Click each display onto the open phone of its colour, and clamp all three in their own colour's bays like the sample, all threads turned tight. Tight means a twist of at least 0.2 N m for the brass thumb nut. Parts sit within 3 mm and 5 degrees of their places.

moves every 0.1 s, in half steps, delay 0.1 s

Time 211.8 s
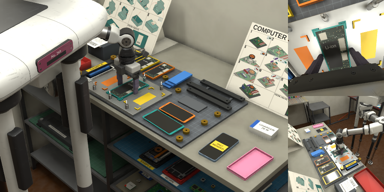C532 R473758676500600501568501427084e388673665

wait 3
R500488500
R500472500
R503446505
R509432512500500500495
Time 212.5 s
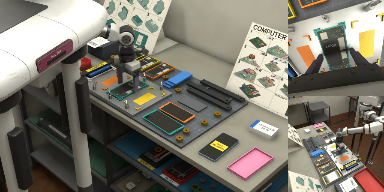C532 R473754676500600501568501427084e388672665

R533442536
R556462560
R574484579
R577496584500500500495
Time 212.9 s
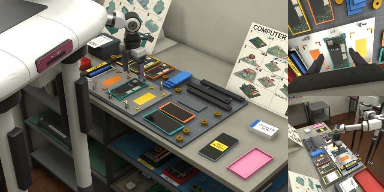C532 R481743685500600500568500427079e393668666

R577502586
R575500583502500499500
R572502580
R567506573
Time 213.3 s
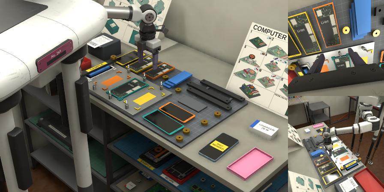C532 R498743704500600500568500427074e415673672

R553518562
R541530546
R524540528
R511542513
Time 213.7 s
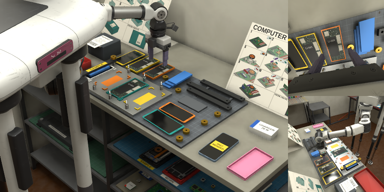C532 R506747713500600500568500427074e425677673

R503534505
R500522500
R500510500
hold
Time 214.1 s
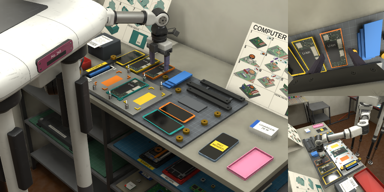C532 R507753714500600501568500427074e428680673

hold
hold
R498512500
R498524501500498500500
R498528501
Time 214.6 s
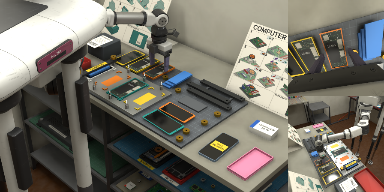C532 R507756714500600501569500427074e428682674

R498522501
R498512500
R500504500
hold
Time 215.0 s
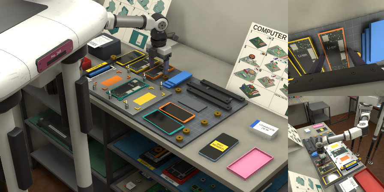C532 R507758714500600501569500428074e428683674

R502500500500500500495
R500500500
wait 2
R500500500500500500495
R500500500500500500495
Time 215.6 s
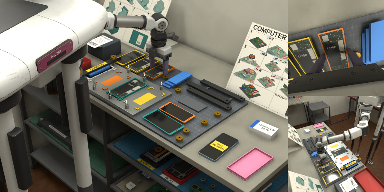C532 R507759714500600501569500428067e428683674

R500500500500500500495
R500500500500500500495
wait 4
R500486500
R500472500
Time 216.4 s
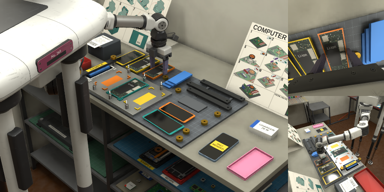C532 R507758714500600501569500428065e428683674

R500448500
R493432496
R466432486
R434448474
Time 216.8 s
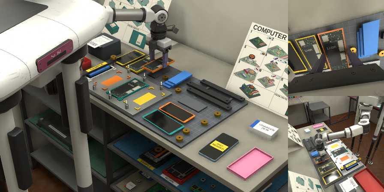C532 R506748714500600501569500428065e427678673

R409472467
R402488463e393482483
R398498460e396492480
R396500460e396488472
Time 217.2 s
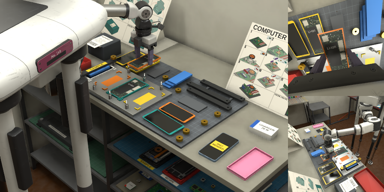C532 R488742707501600501569501428065e409672671

R396500461e401488467
R398500462e404488461
R406504464
R417512468
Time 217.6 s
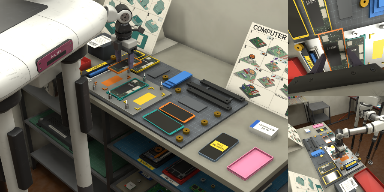C532 R467743699500600501569501428065e388670665

R440528476
R460542485
R481546492
R493542496
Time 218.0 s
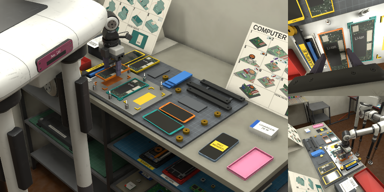C532 R456749695500600501569501428065e376671659

R500530500
R502518500
R500508500
hold
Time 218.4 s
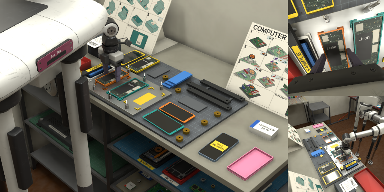C532 R456754695500600501569501428065e376674659

hold
hold
R500506500
R500512500
R500516500
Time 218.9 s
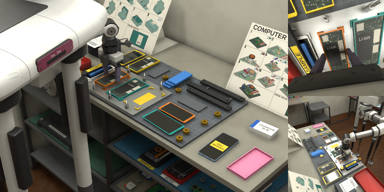C532 R456755694500600501569501428065e376674659

R500512500
hold
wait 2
R500502500500500500510
R500502500500500500507
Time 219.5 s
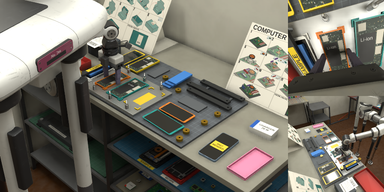C532 R456757695500600501569501428065e376675660

hold
hold
hold
hold
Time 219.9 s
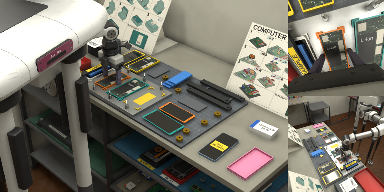C532 R456758695500600501569501428072e376676660

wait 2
R500486500
R500470502
R501448504
R508436510500500500507
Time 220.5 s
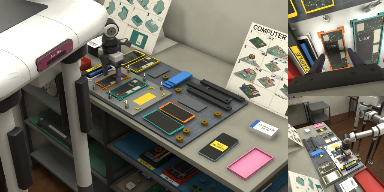C532 R456754695500600501569501428072e376674659

R532442532
R556460558
R573482576
R578494580
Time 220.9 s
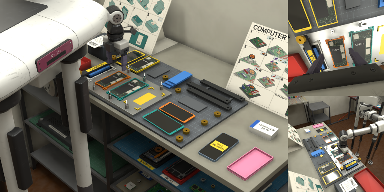C532 R463744703500600501569500428079e382670662

R578500580
R576500579
R570502578
R566506571
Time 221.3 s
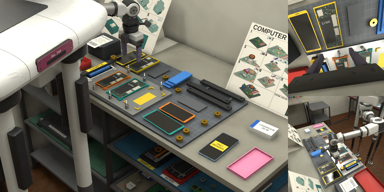C532 R480743721500600500569500428079e406674671

R552518557
R540530542
R523540526
R509540512
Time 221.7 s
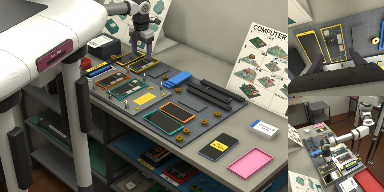C532 R489747729500600500569500428079e418678673

R501532504
R500520500
R500510500
hold
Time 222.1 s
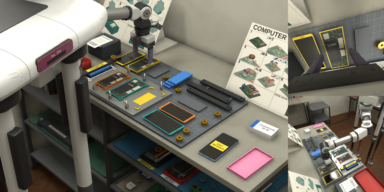C532 R489753730500600501569500428079e420682674

R500500500
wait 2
R500510500
R499520498
R499526498
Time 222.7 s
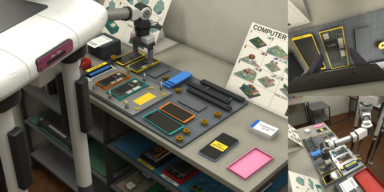C532 R489753730500600501569500428079e420682674

R500520500
R500516500
R500512500
hold
